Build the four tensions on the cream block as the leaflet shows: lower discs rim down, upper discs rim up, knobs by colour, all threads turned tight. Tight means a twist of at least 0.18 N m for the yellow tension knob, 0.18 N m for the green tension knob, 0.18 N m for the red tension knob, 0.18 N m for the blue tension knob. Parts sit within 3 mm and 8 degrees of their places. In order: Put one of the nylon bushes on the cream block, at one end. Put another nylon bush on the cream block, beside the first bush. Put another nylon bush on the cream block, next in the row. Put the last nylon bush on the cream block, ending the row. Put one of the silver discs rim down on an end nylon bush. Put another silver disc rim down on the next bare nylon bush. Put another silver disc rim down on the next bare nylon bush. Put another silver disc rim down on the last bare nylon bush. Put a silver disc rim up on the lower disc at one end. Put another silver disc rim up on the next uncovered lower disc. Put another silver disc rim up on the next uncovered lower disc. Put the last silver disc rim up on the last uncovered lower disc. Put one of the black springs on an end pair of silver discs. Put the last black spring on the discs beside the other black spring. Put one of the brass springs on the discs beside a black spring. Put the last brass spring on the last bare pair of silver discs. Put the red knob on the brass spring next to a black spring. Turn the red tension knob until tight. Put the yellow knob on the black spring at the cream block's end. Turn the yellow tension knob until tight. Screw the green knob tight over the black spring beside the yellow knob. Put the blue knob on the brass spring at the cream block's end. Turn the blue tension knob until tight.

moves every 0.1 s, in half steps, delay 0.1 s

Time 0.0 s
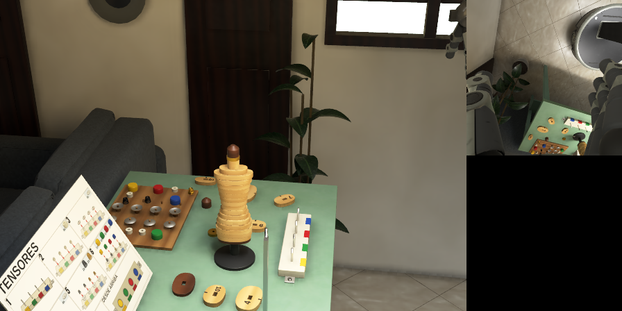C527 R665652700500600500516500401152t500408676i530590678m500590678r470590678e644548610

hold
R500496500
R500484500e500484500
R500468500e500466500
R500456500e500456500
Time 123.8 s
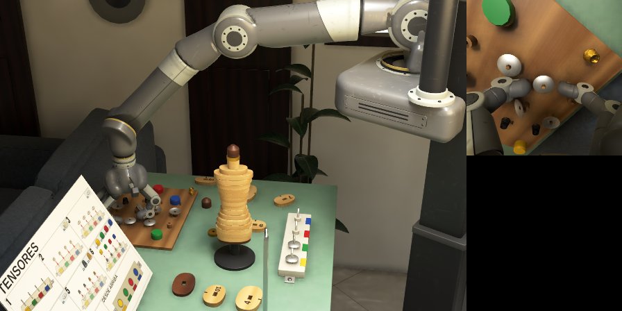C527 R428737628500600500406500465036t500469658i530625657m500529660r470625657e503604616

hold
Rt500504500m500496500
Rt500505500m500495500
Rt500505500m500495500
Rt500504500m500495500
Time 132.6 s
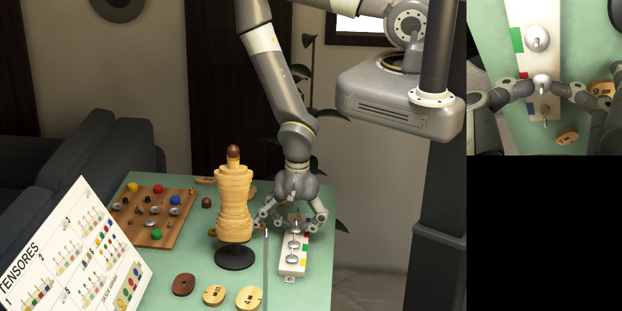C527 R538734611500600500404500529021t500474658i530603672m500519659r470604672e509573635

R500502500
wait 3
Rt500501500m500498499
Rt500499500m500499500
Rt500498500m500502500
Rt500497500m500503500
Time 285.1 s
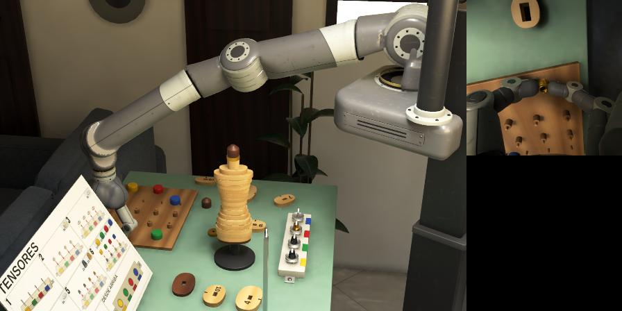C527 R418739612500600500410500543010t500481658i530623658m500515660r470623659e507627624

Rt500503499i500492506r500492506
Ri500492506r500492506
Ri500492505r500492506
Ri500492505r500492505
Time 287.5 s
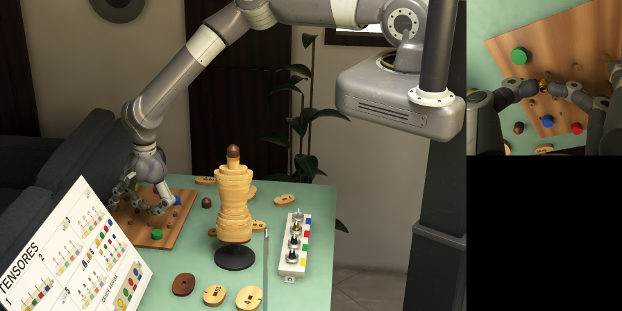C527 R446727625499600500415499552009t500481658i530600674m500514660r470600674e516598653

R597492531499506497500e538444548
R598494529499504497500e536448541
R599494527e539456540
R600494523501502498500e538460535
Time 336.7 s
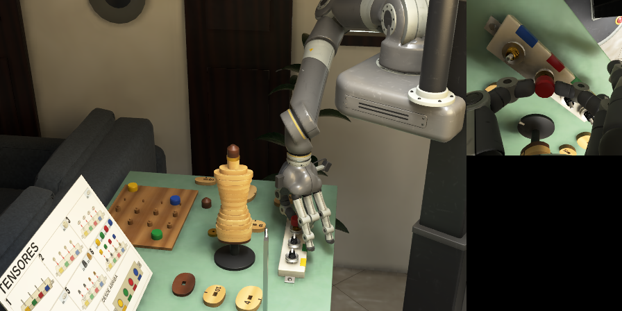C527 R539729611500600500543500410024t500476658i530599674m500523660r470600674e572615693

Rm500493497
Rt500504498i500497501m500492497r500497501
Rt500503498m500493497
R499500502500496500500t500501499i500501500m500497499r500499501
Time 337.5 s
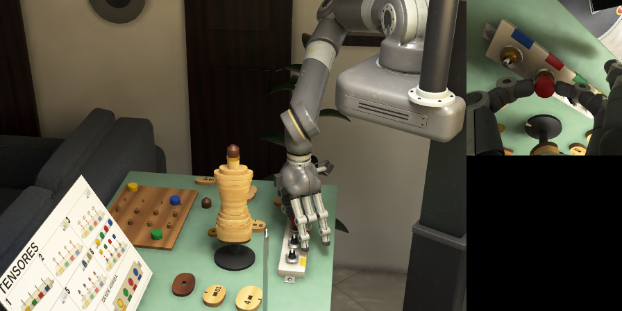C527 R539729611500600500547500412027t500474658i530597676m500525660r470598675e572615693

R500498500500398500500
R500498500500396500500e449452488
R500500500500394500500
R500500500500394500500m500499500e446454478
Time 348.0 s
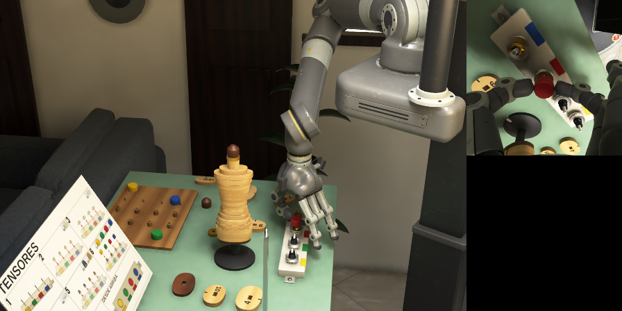C527 R540729611500600500574500433029t500473658i530599675m500525660r470595676e569613692

R500498500500410500500e455458490
R500498500500410500500
R500500500498410499500e455458484
R500500500498412499500
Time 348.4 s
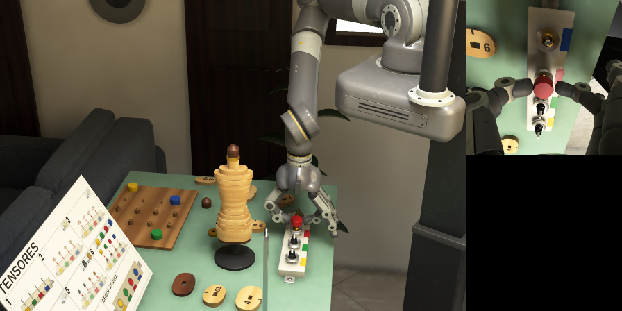C527 R540729611500600500600500497029t500472658i530599675m500525660r470595676e558603690

R500500500500412500500t500500499e451460476
R501498498500428500500
R500500500500464500500
R500500500
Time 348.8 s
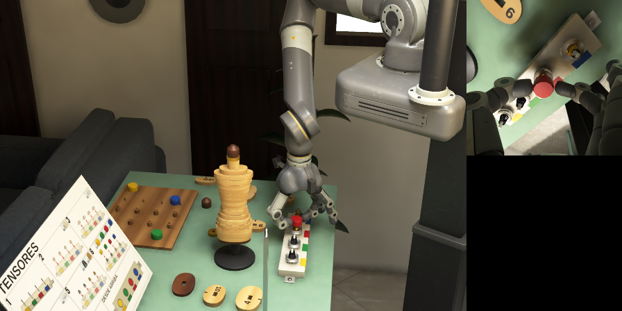C527 R539729611500600500585500552030t500472657i530599675m500525660r470595676e548595685

hold
hold
Rt500500501i500526482m500495500r500530481
hold
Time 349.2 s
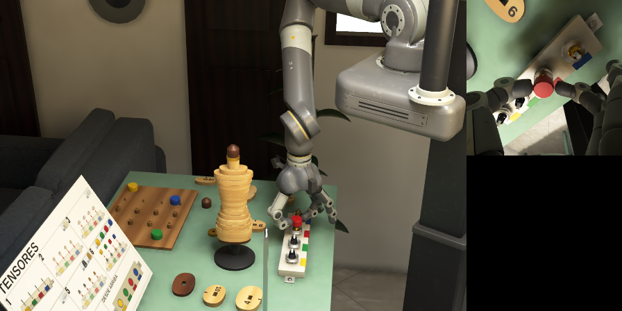C527 R539729611500600500585500553030t500472657i530599675m500525660r470595676e547594685

Rm500495500
Rt500503499m500497498r500508493
Rt500510496i500500499m500487493r500499501
Rt500516492i500495504m500478486r500494505
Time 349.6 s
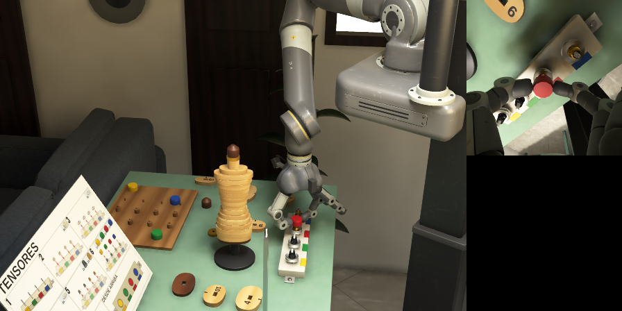C527 R540729611500600500585500552026t500472658i530623659m500522660r470624658e547594685

Rt500517491i500492507m500474484r500493506
Rt500517492i500493506m500474485r500492506
Ri500494504r500492506
Rr500492506
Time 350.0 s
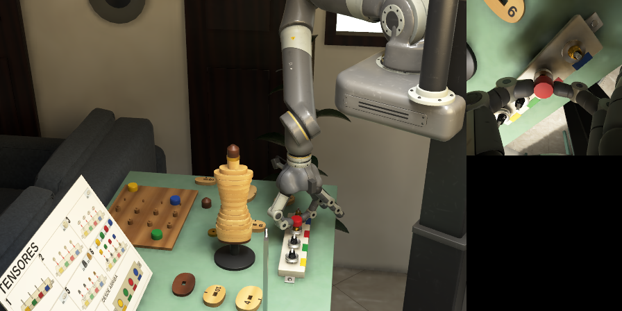C527 R539729611500600500585500552022t500475657i530613667m500521659r470616664e547595685

Ri500497502r500492505
Rr500492505
hold
R502496501i500503498r500493504
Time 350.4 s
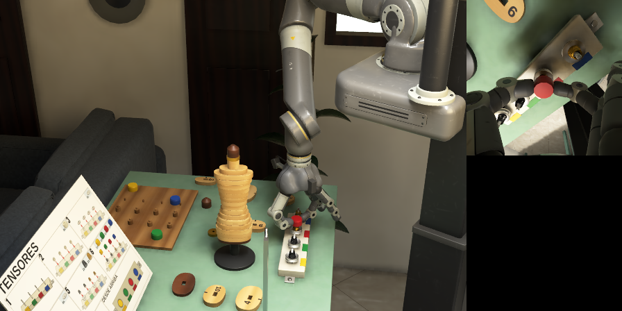C527 R539729611500600500585500552022t500475657i530605672m500521659r470606671e547595684

hold
R502496501
Rt500517491r500496502
hold
R502496501500502500500
R502496501500524500500r500497501
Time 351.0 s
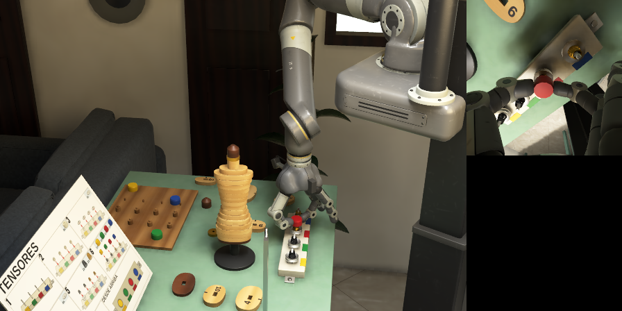C527 R539729611500600500585500552022t500475657i530605672m500521660r470599675e547595684

R502496501500548500500e534524519
R502496501500560500500
R502496501500562500500r500498501
R502496501500562500500e540526519
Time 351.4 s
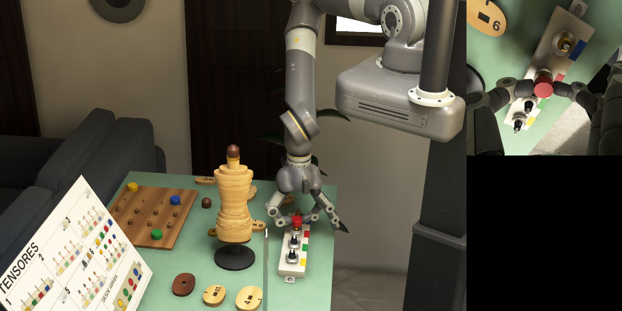C527 R540729611500600500598500519022t500475657i530606672m500521660r470596676e552599687

R502496501499562502500
R502496501500562500500
R500496500500558500500
R500496500500538500500e524516509
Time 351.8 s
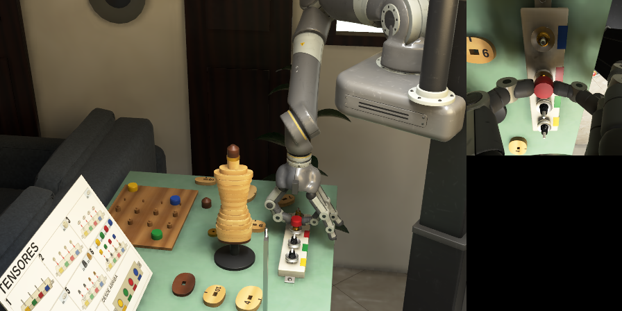C527 R540729611500600500596500472022t500475657i530606672m500521660r470595677e560605690

hold
hold
hold
R502496501500524500500
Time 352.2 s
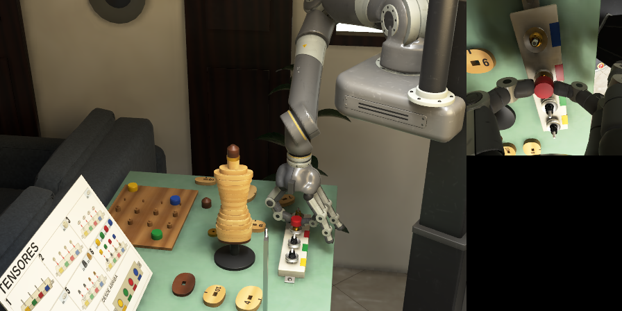C527 R540729611500600500593500462022t500475657i530606672m500521660r470595677e563608691

R502496501500546500500
R500496500500554500500e530524506
R500496500500552500500
R500496500500532500500
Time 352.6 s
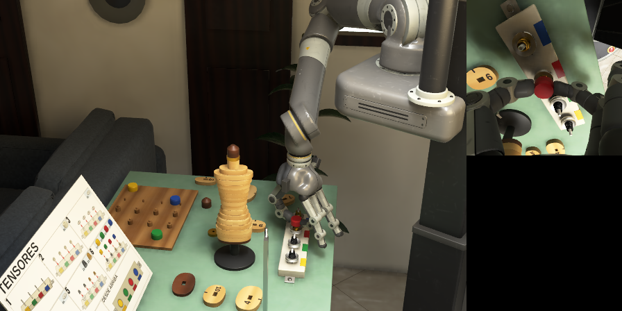C527 R540729611500600500576500435022t500476657i530606672m500521660r470595677e567611692

R500496500
hold
hold
R500496500500518500500
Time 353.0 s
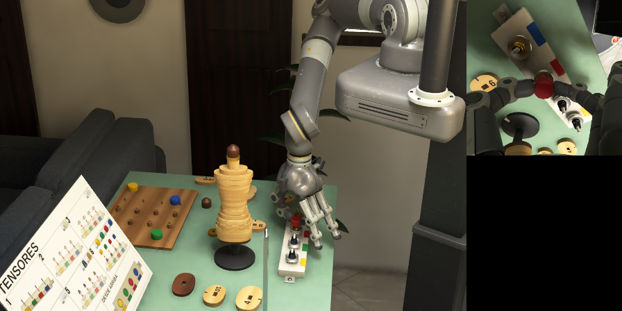C527 R540729611500600500570500428022t500476657i530606672m500521660r470595677e569613692

R500496500500536500500e522516504
R500496500500542500500
R500496500500538500500
R500496500500524500500
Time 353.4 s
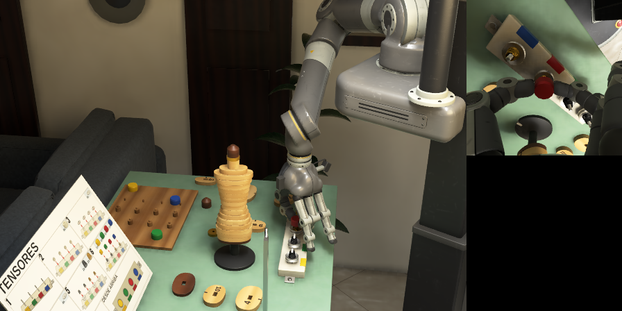C527 R540729611500600500551500414022t500476657i530606672m500521660r470595677e572615693

hold
hold
R500500500500500500500
hold
hold
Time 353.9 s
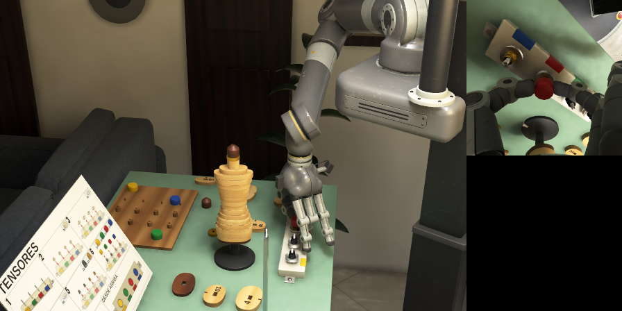C527 R540729611500600500545500411021t500476657i530606672m500521660r470595677e573616693

hold
Rt500513493i500502499m500477487
Rt500506498i500501499m500489496
Rt500499500i500500499m500499500
Rt500498500i500499500m500501500
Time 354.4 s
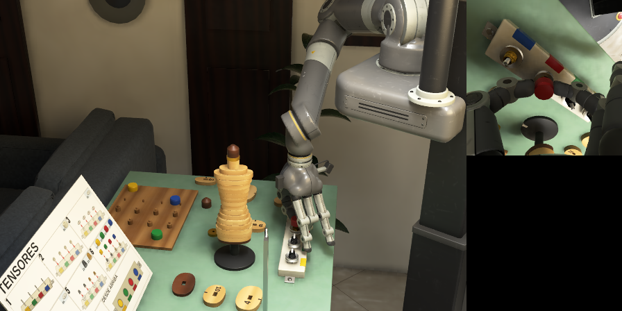C527 R540729611500600500546500411022t500475657i530606672m500521660r470595677e573616693

Rt500497500m500502500
Rt500496500i500501500m500503500
Rt500495500i500508495m500506500r500512493
Ri500513491m500507499r500517491
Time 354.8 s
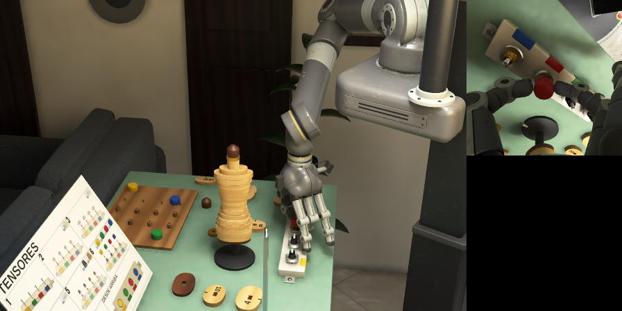C527 R540729611500600500545500411029t500472657i530606671m500524660r470595677e573616693

Rt500498500m500504499r500521487
Ri500510492m500501500r500516489
Ri500508493r500513490
R500498500t500500501r500510492
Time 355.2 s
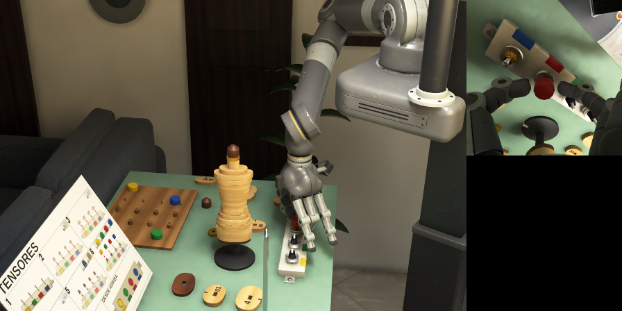C527 R540729611500600500545500411036t500469657i530619662m500529660r470616664e573616693

R498496499i500504496
R498496499500502500500i500502498
hold
R499486502
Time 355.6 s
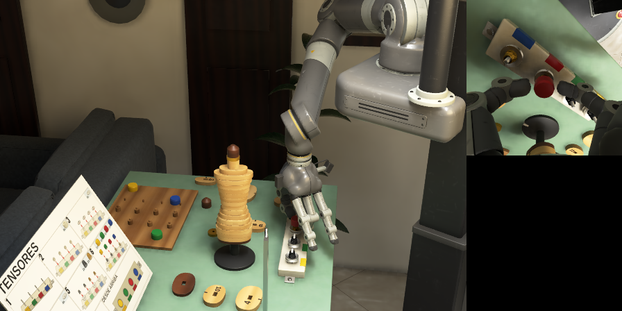C527 R540729611500600500544500410036t500469658i530624657m500528660r470624657e573616693

R497470503500498500500
R479458512500492500500e495458509
R458450523498486499500e490444505
R436452536500478500500e487436506
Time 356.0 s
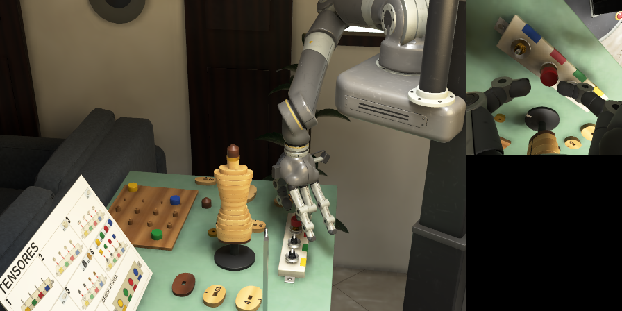C527 R536721613500600500548500412036t500469658i530624657m500528660r470624657e572610694

R421460544500472500500e481442500
R415468546500472500500e484454498
R413472547500472500500e484466496
R413476547500470500500e482472496
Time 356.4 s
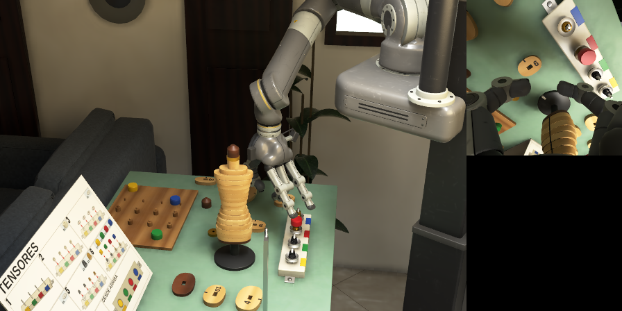C527 R519713622500600500565500424036t500469658i530624657m500528660r470624657e569598694

R412476549500470500500e481480495
R412476549499470502500e482488496
R412476549499470502500e481492493
R412476549499470502500e479498493
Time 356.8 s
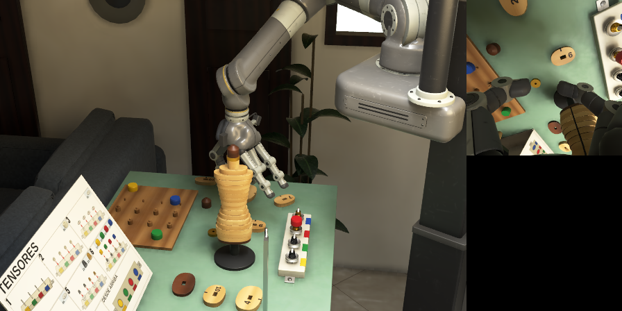C527 R499708633500600499581499441036t500469658i530624657m500528660r470624657e565593693

R412476549502470501500e476502491
R415476548502470501500e472508490
R415474548501470503500e469506487
R412476549501470503500e466510483
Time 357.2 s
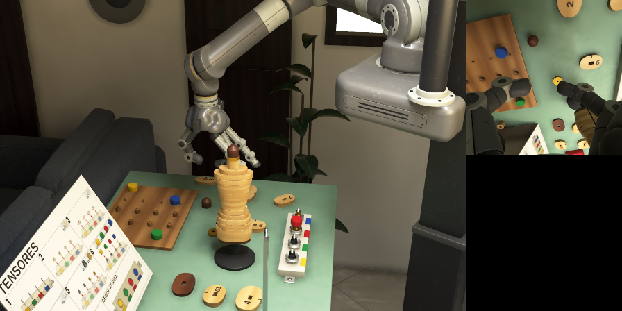C527 R480702644501600500593499462036t500469658i530624657m500528660r470624657e559593691

R412476549499470502500e464512483
R412476549499470502500e459514477
R412474549501472503500e456516476
R412474549501472503500e451516470
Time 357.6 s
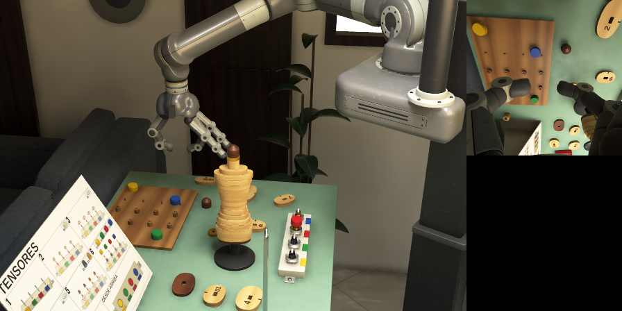C527 R460696655501600499599499485036t500469658i530624657m500528660r470624657e550596686

R415478548502470501500e447522464
R412476549503470503500
R413482547501470503500
R420480546501474503500
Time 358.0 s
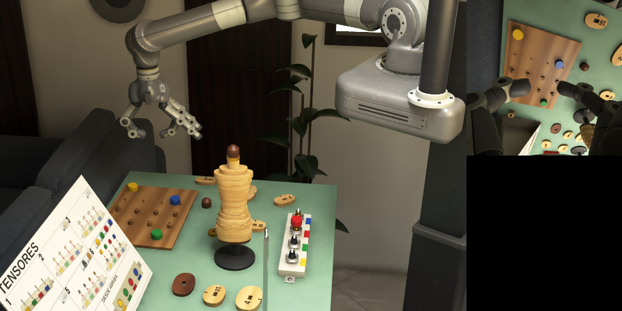C527 R441691666501600499600499508036t500469658i530624657m500528660r470624657e538600678

R430488541503476503500
R442496532503480503500
R458506523503488503500
R476510513504494501500
